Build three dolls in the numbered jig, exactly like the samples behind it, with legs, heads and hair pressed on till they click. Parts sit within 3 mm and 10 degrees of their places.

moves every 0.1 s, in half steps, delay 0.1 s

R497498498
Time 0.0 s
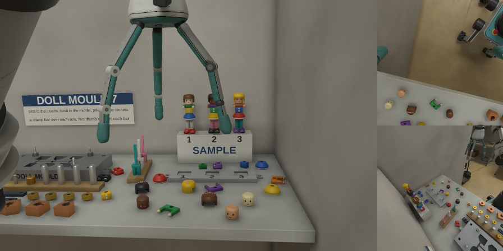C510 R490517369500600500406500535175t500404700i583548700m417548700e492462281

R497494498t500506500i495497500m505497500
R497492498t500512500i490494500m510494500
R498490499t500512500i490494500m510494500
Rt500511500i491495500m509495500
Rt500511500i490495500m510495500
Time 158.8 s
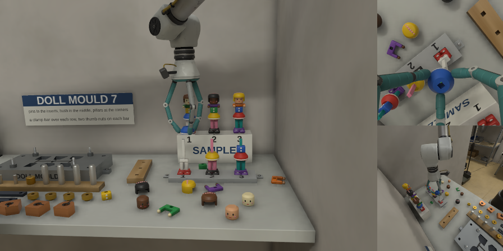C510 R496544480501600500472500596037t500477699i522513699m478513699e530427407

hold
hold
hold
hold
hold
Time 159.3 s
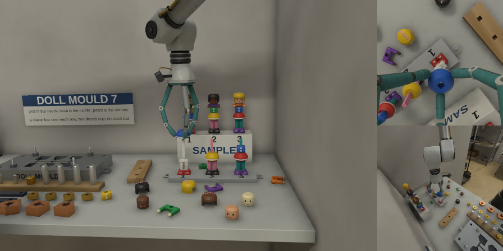C510 R493546479499600499474500596037t500477699i522513699m478513699e530428408

R500498500
hold
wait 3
R497502495502502499500
R496506493504502500500
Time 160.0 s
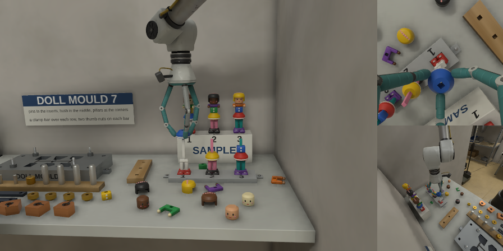C510 R494546480499600499474500596037t500477699i522513699m478513699e530428408

R496510493
R498512496
R497520499
R497530499
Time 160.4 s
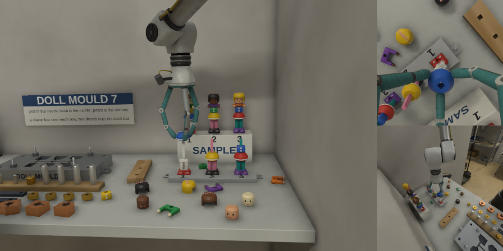C510 R493548479499600501474499597037t500477699i522513699m478513699e530428407

R498542496
R498552496
R498556496t500505499i490495497m509495497
R499550498
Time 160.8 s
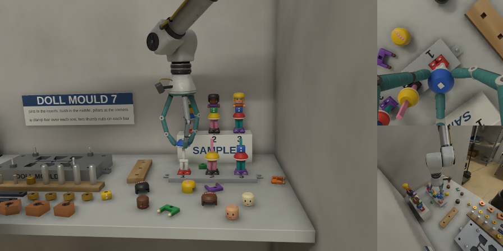C510 R493556479499600501474499597037t500477699i522513699m478513699e529432410

R498538496
R498526496t500504499i493497498m507497498
Rt500502500i498499500m502499500
Rt500499500i501500500m500501500
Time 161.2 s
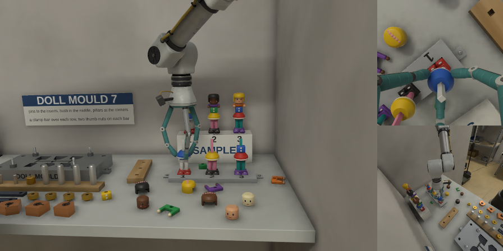C510 R493563479499600501474499597038t500476699i522514699m478513699e528435412

Ri501501500m499501500
Rt500498500i502501500m499501500
Rt500497500i502501500m498501500
Rt500496500i503502500m497502500
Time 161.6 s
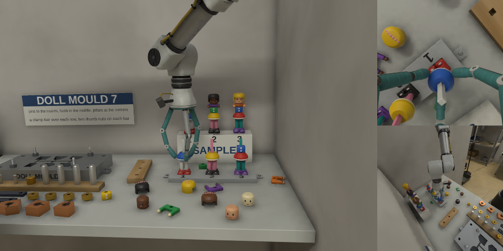C510 R493563479499600501474499597043t500474699i524515700m476515699e528435412

Rt500496500i502501500m497501500
Rt500497500
Ri501500500
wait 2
R499472498
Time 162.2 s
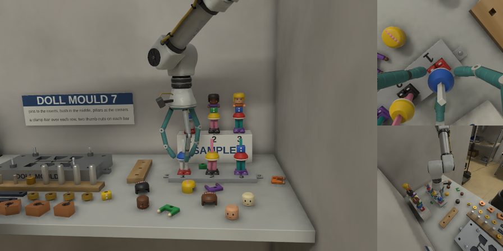C510 R493563479499600501474499597049t500469700i527516700m473516699e528435412

R496444497500498500500
R494404496500492500500
R485384488500478500500t500503500i497498500m502499500
R453402466500452500500t500505500i495497500m504498500
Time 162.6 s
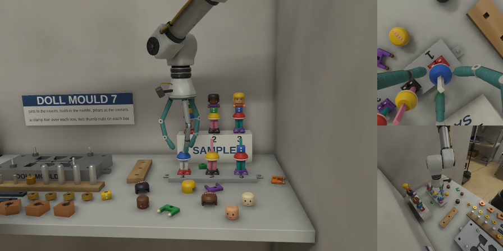C510 R493551479499600501470498595048t500470700i527516700m473515699e530429408

R421442442499424498500t500505500
R394490424499406498500t500505500i496497500m504498500
R385524417499400498500t500503499i496497499m503498499
R383546416499398498500t500512497i484491495m515491496
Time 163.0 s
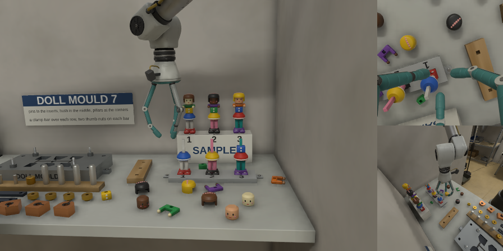C510 R478545469500600501430499571036t500476699i521512699m478513699e530428407

R385558415499398498500t500501500i498499500m501499500
R388566418499396498500t500497501i504503501e482562543
R388572418498398501500t500494502
R393574423500402500500i504502501m498501501
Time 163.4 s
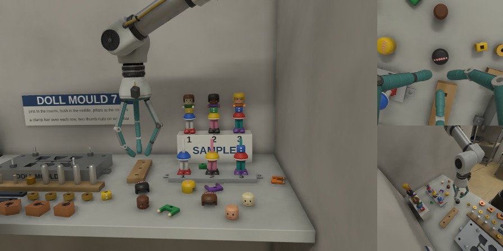C510 R462555456501600501403500526031t500478699i518511699m481511699e528435411

R400572428500410500500
R421564439500424500500
R444548457500442500500
R469528475500464500500
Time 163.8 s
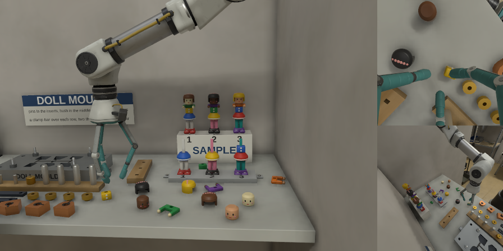C510 R445567445500600500404500472034t500477700i521512700m480512699e521452421

R485512488
hold
hold
hold
R500510500
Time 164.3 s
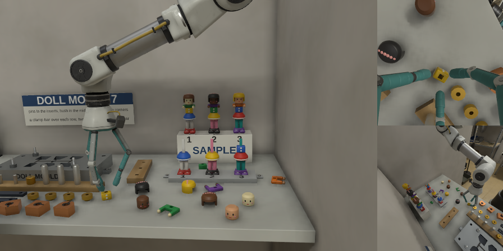C510 R443569443500600500407500464034t500477700i521512700m480512699e520454422

R500522500498500501500
R500534500
R499536498
R499530498
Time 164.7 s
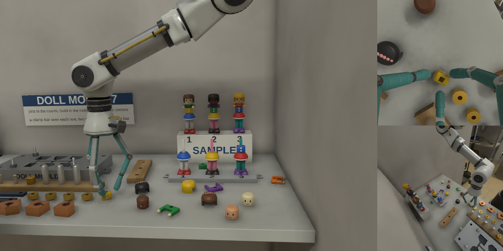C510 R444574444500600499407500465034t500477700i521512700m480512699e519456422

R498520496
R498510496
hold
hold
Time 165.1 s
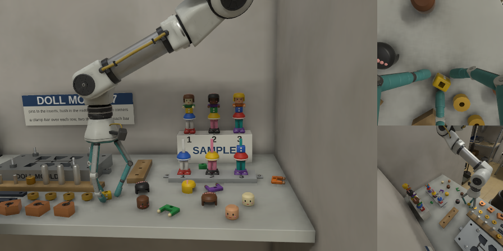C510 R444577443500600499407499464034t500477700i521512700m480512699e518457423

Rt500503500i497499500m502499500
Rt500505500i495498500m504498500
Rt500505500i495498500m504498500
Rt500505500i496497500m504498500
Rt500505500i496497500m504497500
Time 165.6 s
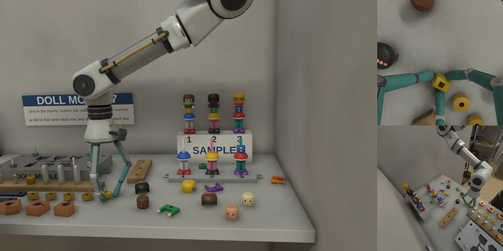C510 R444577443500600499407499464023t500483700i515509700m484509699e518457423

Rt500505500i496497500m504497500
Rt500501500i499500500m501500500
Rt500504498i495497498m505498498
hold
Rt500504499i494496498m506497498
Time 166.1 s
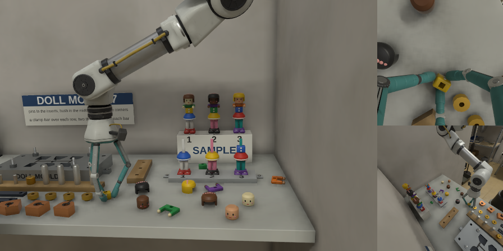C510 R444577443500600499407499464019t500485700i514508700m486508700e518457423

hold
Ri494497498
hold
hold
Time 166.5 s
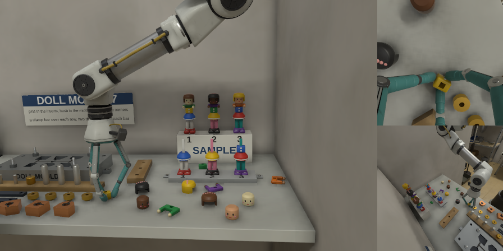C510 R444577443500600499407500465018t500486699i514508700m486508699e518457423

R506480504500508500500
R518458513500516500500
R543434532500530500500
R567422547499540498500
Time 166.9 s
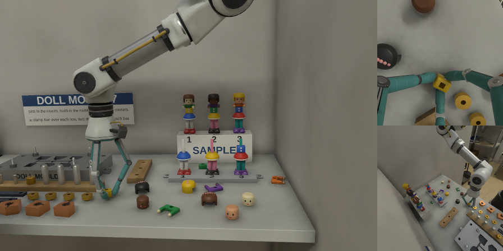C510 R445573445500600500405499470018t500486699i514508700m486508699e521453421

R587414561499548498500
R599414570500550500500
R606416576500546500500
R610420578500538500500
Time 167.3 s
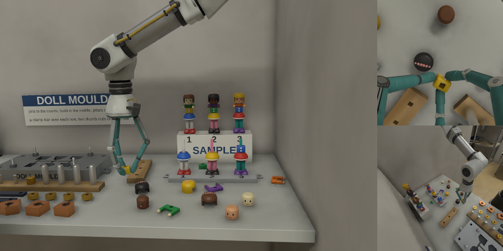C510 R460560455500600499400500496018t500486699i514508700m486508699e527438414

R613424579502524499500
R614430581
R612442577
R606456574
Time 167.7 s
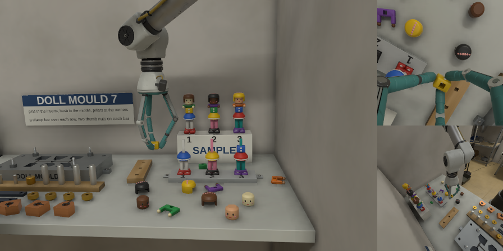C510 R479548469500600500400500510018t500486699i514508700m486508699e530428407

R584480558499500498500
R557500540
R529508521
R511506508
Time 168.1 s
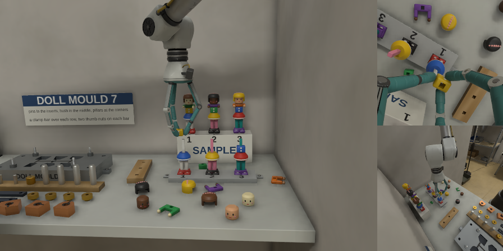C510 R493545479500600499400500510018t500486699i514508700m486508699e530428407

hold
hold
R498498496
hold
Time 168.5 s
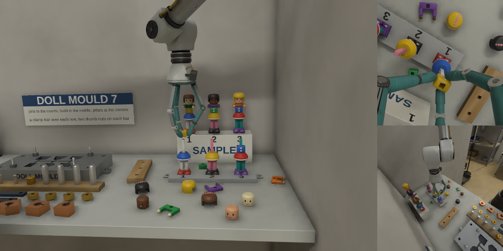C510 R494546480500600499400500510018t500486699i514508700m486508699e530428408

R498500496
R498504496501498502500
R498510496
R499512498i494498498
R499518498
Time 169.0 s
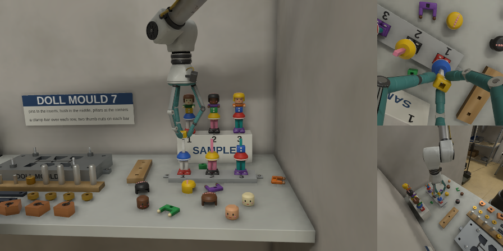C510 R494547480500600499400500509018t500486699i514508700m486508699e530428408

R499526498
R498534496
R498542496
R496540497
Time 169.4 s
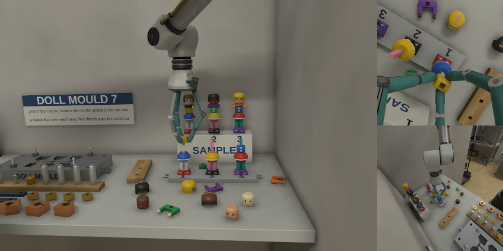C510 R494552480499600499400499509018t500486699i513508700m486508699e529431410

R498534496
R499520498t500502499i497499499m503499499
Rt500499500i500500501m501500500
Ri501500500m499500500
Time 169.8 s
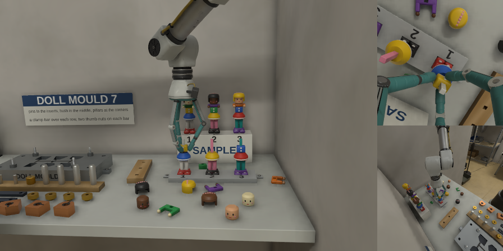C510 R494558480499600499400499509018t500486699i514508700m486508699e529433411

R498498496t500498500i501501500m498501500
Rt500498500i502501499m498501500
Rt500497500i502502500m498502500
Rt500494500i504502500m497502500
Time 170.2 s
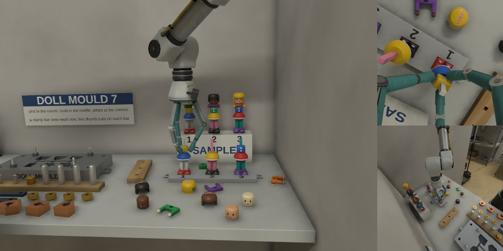C510 R494558479499600500400499509024t500483699i516510700m483510700e529433411

hold
hold
hold
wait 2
R497468499t500501500
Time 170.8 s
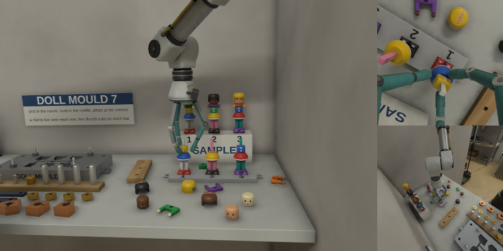C510 R494558479499600500400499509031t500478699i519511700m481511700e529433411

R500436500
R507406510498494501500
R523404522496486502500
R546462550492472502500
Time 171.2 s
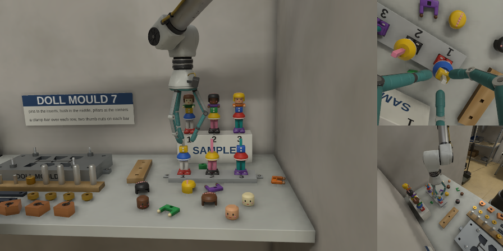C510 R495548480499600499400499508031t500479699i519511700m481511700e530430409

R566534572489460501500
R566600572487456502500e463570589
R553628560489460501500e454580586
R532618535496472500500e460566570
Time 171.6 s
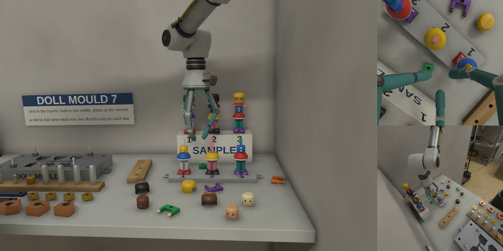C510 R505554491498600492401497486031t500479699i519511700m481511700e527435415

R514594511
R504556498
hold
hold
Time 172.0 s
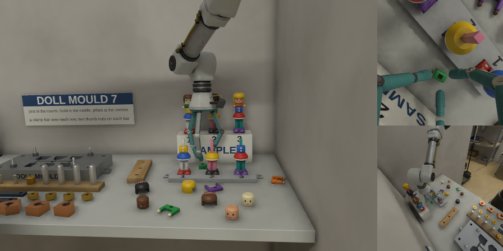C510 R508569494499600491403497477031t500479699i519511700m481511700e522444425

hold
hold
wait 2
R498510496
R498522496
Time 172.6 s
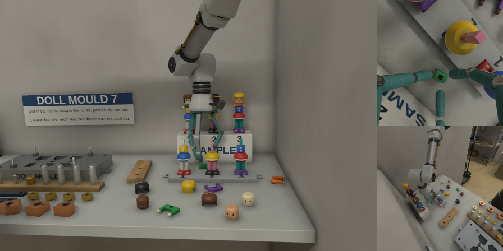C510 R508569494499600491403497477031t500479699i519511700m481511700e521444425

R498532496
R499534498
R499528498
R498520496
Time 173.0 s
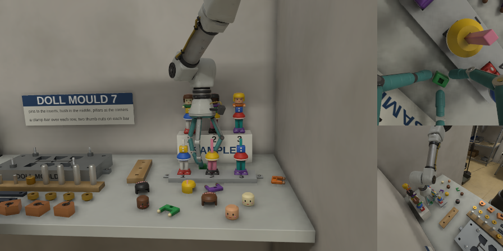C510 R508574494499600491403497477031t500479699i519511700m481511700e520446426

hold
R498502496
hold
Rt500503500i497498500m503498500
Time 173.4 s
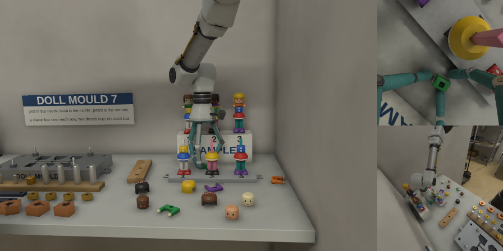C510 R508577494499600491403497477031t500479699i519511700m481511700e519448427

Rt500505500i495497500m504497500
Rt500505500m504497500
Rt500505500i495497500m504497500
Rt500505500i495497500m504498500
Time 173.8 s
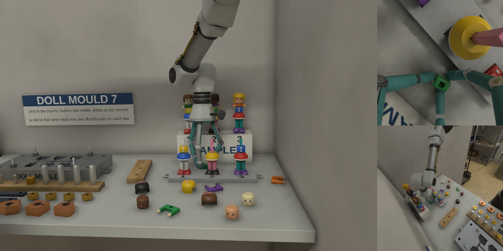C510 R508577494499600491403497477020t500484700i514508700m485508700e519448427

Rt500501499i498499499m502499499
R498498496t500503499i495497498m505497498
hold
Rt500503499
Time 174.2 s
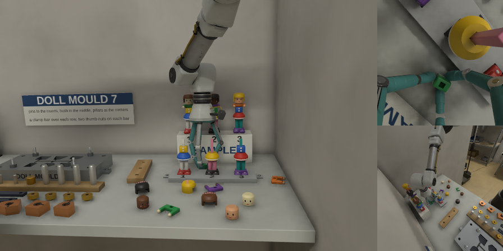C510 R508577494499600491403497477018t500485699i514508700m486508699e519448427

hold
Rm505498499
hold
hold
R498472496
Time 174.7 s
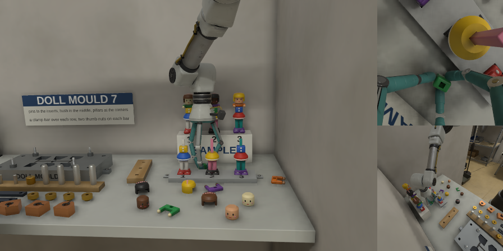C510 R508577494499600491403497477018t500485699i513508700m486508700e519448427

R498444496499502498500
R499410498499512498500
R498396496501526497500
R498404496503554496500
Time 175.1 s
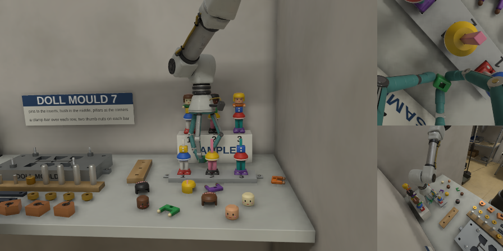C510 R508566494500600491401498483018t500485699i514508700m486508700e523442423

R500426491504578494500
R501446488503596492500
R503456487503602492500
R502462486504604494500
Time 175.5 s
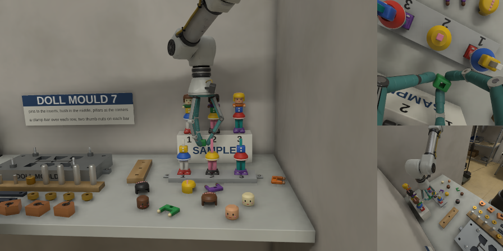C510 R509555493500600494405502532018t500485699i514508700m486508700e526437418

R502466483506606495500
R503470480506606495500
R502472479504606495500
R503474480505606497500
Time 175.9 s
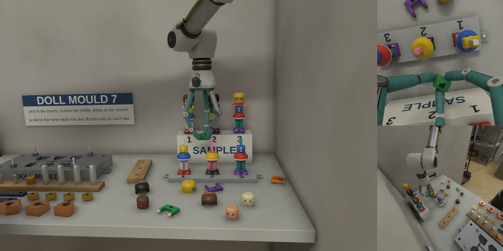C510 R510550490501600497441503580018t500485699i514508700m486508700e528433413

R502476479505604497500i495499498
R504478478505604497500
R505478475506606499500
R505480475506606499500
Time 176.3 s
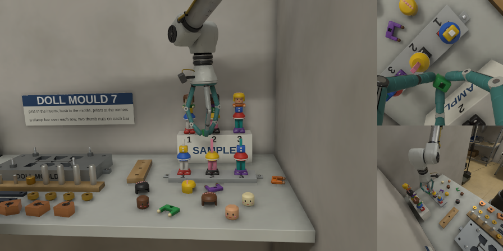C510 R511547487501600500497501600018t500486699i513508699m486508700e530429409

R505482475507606501500
R505484475507606501500
R504488473507606501500
R506490472507606501500
